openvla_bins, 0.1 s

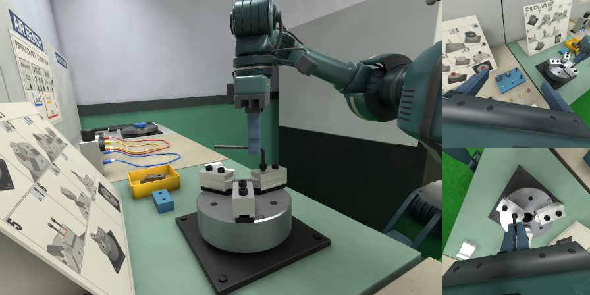R 61 -2 419, 5 97 24, -26 24 -93, 5. L 216 -84 55, -76 61 24, 21 -11 97, 110. Base. Camera 263, -6 -97 -24

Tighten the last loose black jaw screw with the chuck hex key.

128 130 129 128 128 128 0 128 128 128 128 128 128 255 128 128 128
